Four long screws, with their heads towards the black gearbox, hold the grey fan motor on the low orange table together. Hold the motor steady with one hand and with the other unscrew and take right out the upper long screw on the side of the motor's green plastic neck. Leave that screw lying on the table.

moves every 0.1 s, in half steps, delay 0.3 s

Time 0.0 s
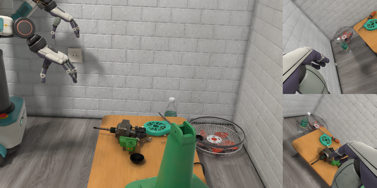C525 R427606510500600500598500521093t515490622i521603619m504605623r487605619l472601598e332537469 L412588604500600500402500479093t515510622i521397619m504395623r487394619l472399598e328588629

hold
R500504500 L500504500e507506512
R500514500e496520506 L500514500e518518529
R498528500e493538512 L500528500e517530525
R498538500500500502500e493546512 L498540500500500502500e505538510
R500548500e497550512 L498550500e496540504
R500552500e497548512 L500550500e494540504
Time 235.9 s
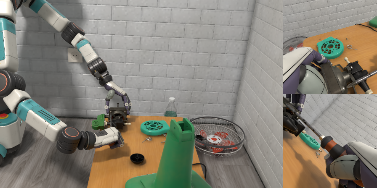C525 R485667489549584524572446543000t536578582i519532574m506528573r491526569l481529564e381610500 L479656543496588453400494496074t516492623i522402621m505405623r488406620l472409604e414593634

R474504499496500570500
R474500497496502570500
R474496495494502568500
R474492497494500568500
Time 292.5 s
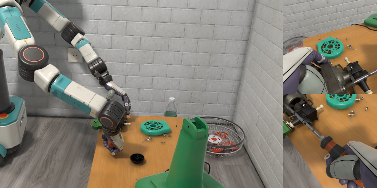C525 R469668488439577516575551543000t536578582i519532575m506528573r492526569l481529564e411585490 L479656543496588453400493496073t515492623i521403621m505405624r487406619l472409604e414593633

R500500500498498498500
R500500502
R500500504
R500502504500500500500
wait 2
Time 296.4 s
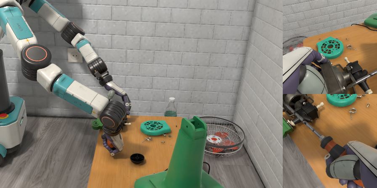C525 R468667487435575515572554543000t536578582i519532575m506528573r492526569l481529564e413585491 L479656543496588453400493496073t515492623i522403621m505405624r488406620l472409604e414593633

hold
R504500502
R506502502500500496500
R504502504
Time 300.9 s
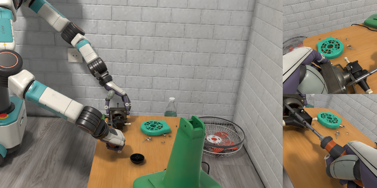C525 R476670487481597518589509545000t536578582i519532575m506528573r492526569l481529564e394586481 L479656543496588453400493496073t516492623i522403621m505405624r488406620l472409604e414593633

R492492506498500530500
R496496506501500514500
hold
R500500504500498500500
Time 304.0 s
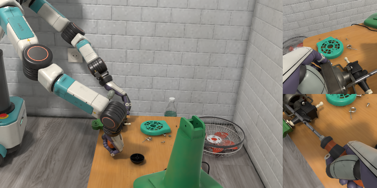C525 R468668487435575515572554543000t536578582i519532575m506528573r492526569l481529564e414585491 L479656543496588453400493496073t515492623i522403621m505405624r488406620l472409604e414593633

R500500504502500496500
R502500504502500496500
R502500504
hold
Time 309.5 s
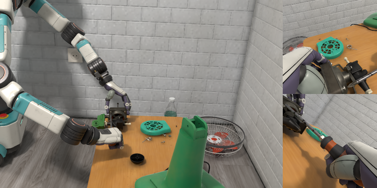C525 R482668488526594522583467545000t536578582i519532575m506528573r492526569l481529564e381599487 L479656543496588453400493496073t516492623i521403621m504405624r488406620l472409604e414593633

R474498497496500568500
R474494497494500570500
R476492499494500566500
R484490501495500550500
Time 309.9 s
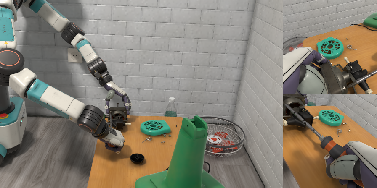C525 R474670487475595518588515545000t536578582i519532575m506528573r492526569l481529564e393586480 L479656543496588453400494496073t516492623i521403621m504405624r488406620l472409604e414593633

R492492506498500530500
R496496506501500514500 Lt500455486i500525503
hold
hold
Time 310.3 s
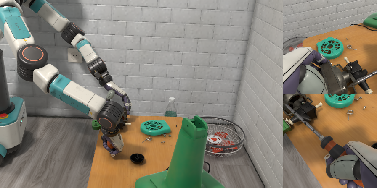C525 R468667486437576515573553543000t536578582i519532575m506528573r492526569l481529564e413584490 L479656543496588453400494496073t516492623i521403621m504405624r488406620l472409604e414593633

hold
hold
R500500502500500500500
hold
R502500502500500498500
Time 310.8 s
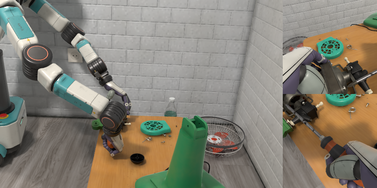C525 R468667487435575515572554543000t536578582i519532575m506528573r492526569l481529564e414584491 L479656543496588453400494496074t516492623i521402621m505405624r488406620l472409604e414593633

R504500504500500496500
R502500504500500494500
R502500504
R502500504502500496500
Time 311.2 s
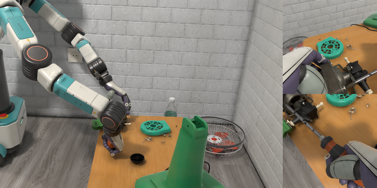C525 R468667487436575515573554543000t536578582i519532575m506528573r492526569l481529564e414584491 L479656543496588453400494496074t516492623i522402621m505405624r488406620l472409604e414593633

R502500506502500494500
hold
hold
hold
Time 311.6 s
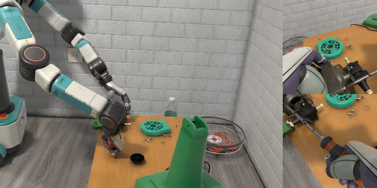C525 R469668488438577515574551543000t536578582i519532575m506528573r492526569l481529564e412585490 L479656543496588453400494496074t516492623i522403621m505405624r488406620l472409604e414593633

R500500500500498504500
R498498496500498508500
R498498494498500506500
R498498496498500504500
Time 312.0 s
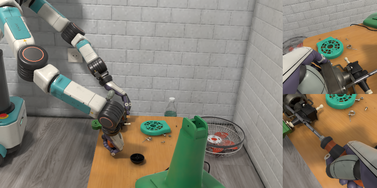C525 R468668488439577516575550543000t536578582i519532575m506528573r492526569l481529564e411585489 L479656543496588453400493496074t515492623i522403621m505405624r488406620l472409604e414593634

R500498498500500502500
hold
hold
hold
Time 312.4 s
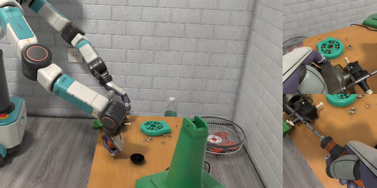C525 R468667487435575515572554543000t536578582i519532575m506528573r492526569l481529564e414584491 L479656543496588453400493496074t515492623i522403621m505405624r488406620l472409604e414593633

hold
R500498502500500496500
R500498504
R500498504500500496500
R502500504502500494500
R502500504502500494500
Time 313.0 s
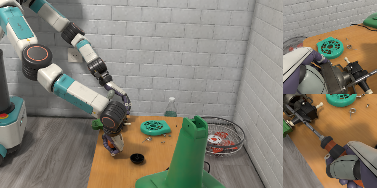C525 R468667487436575515573553543000t536578582i519532575m506528573r492526569l481529564e413584491 L479656543496588453400493496074t515492623i522403621m505405624r488406620l472409604e414593633

hold
hold
hold
R504502502501500488500
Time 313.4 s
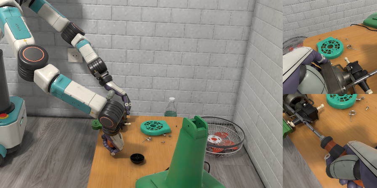C525 R469667488439578515575550543000t536578582i519532575m506528573r492526569l481529564e411585489 L479656543496588453400493496074t515492623i522403621m505405624r488406620l472409604e414593633

R508504504501500474500
R514504505504500460500e444492461
R520504505505500448500e434494460
R522502505503500442500e430502468
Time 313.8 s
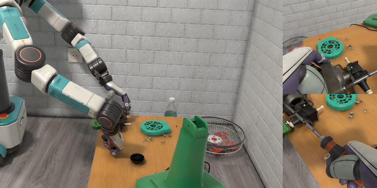C525 R469668488444581516578545543000t536578582i519532575m506528573r492526569l481529564e409585488 L479656543496588453400493496074t515492623i522403621m505405624r488406620l472409604e414593633

R522500505503500440500
R522498505505500440500
R522496505505500442500
R522494505503500442500
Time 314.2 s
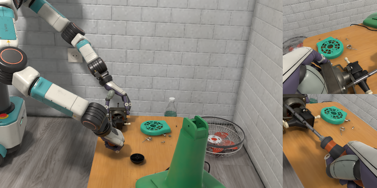C525 R475669489478596518589511544000t536578582i519532575m506528573r492526569l481529564e396584480 L479656543496588453400493496074t515493623i522403621m505405624r488406620l472409604e414593634

R520492503503500442500
R518490503505502442500
R516488501503502440500 L496510502
R514486501503502440500
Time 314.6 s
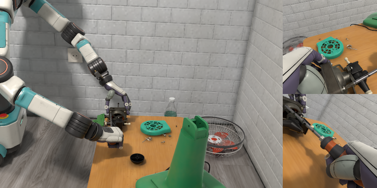C525 R481668490521595522585471544000t536578582i519532575m506528573r492526569l481529564e383593482 L479656543496588453400493496074t515492623i522403621m505405624r488406620l472409604e414593634

R514484503505502442500
R514484503505500442500
R512482501505500446500
R508486500504500458500
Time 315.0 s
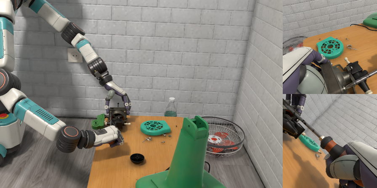C525 R486665490560576525564436542000t536578582i519532575m506528573r492526569l481529564e379608496 L479656543496588453400493496074t515492623i522403621m505405624r488406620l472409604e414593634

R504490500501500472500
R502494496501500490500
R500500494500500506500
R499506490499500516500
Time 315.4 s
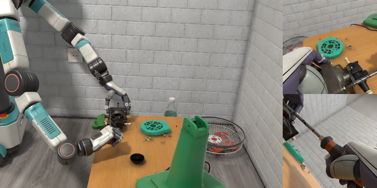C525 R489660490583549527537416540000t536578582i519532575m506528573r492526569l481529564e392611505 L479656543496588453400493496074t515492623i522403621m505405624r488406620l472409604e414593634

R497510490499500526500
R492512492498498544500e440498469
R488518495495500560500e431484450
R484518499494500566500e445466437
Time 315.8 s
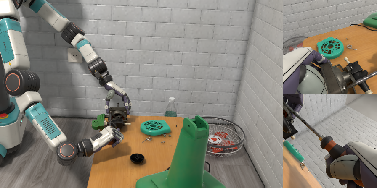C525 R489661489580553526541418540000t536578582i519532575m506528573r492526569l481529564e393610505 L479656543496588453400493496074t515492623i522403621m505405624r488406620l472409604e414593634

R482516501496500568500e474446427
R480512499496500568500e504428424
R478510499496500568500e530418431
R474508499496500570500
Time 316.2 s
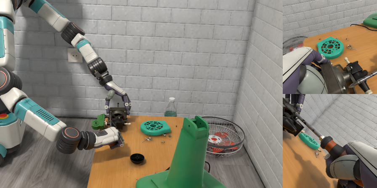C525 R484667488543587524575451544000t536578582i519532575m506528573r492526569l481529564e380603491 L479656543496588453400493496074t515492623i522403621m505405624r488406620l472409604e414593634

R474506499494500570500
R474500495494502568500
R474498495496502568500 Lt502455486
R474496497496500570500
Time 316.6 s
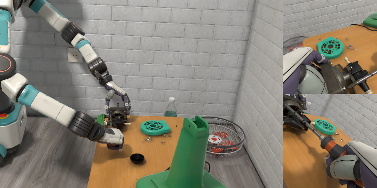C525 R478669488500598520589491545000t536578582i519532575m506528573r492526569l481529564e387590481 L479656543496588453400493496074t515492623i522403621m505405624r488406620l472409604e414593634

R476492501494500566500
R484490503495500550500
R490492505498500532500
hold
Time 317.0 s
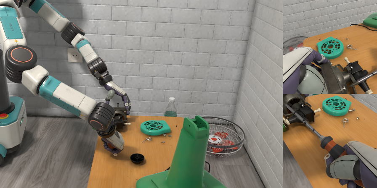C525 R471669486451586516581538544000t536578582i519532575m506528573r492526569l481529564e403584483 L479656543496588453400493496074t515493623i522403621m505405624r488406620l472409604e414593634

hold
hold
hold
hold
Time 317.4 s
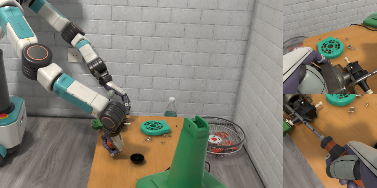C525 R468667487435575515572554543000t536578582i519532575m506528573r492526569l481529564e414584491 L478656543496588453400493496074t516493623i522403621m505406624r488406620l472409604e414593634

hold
R502500502
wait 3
R500498502
R500498504500500496500
R500500504
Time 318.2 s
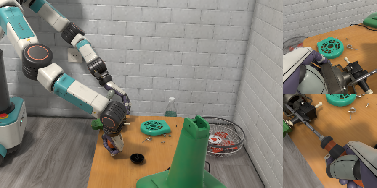C525 R468667487435575515572554543000t536578582i519532575m506528573r492526569l481529564e414584491 L478656543496588453400493496074t516493623i522403621m505406624r488406620l472409604e414593634

R500500504502500496500
R502500506502500494500
R500500504500500494500
hold
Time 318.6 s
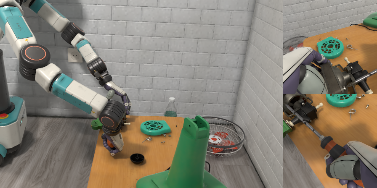C525 R468667488437576515573553543000t536578582i519532575m506528573r492526569l481529564e412584490 L478656543496588453400493496074t516493623i522403621m505406624r488407620l472409604e414593634

hold
hold
R500500500500500504500
R498500496500498508500
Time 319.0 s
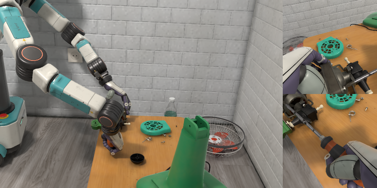C525 R468667488439578515575550543000t536578582i519532575m506528573r492526569l481529564e410584488 L478656543496588453400493496074t515493623i522403621m505406624r488406620l472409604e414593634

R498498494500498508500
R498498496
R500498498498500502500
hold
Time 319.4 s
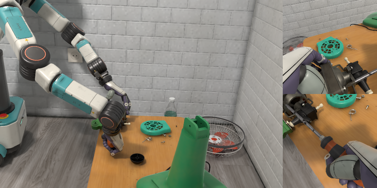C525 R468667487436576515573553543000t536578582i519532575m506528573r492526569l481529564e412584490 L478656543496588453400493496074t516493623i522403621m505406624r488407620l472409604e414593634

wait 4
R498500498
hold
hold
hold
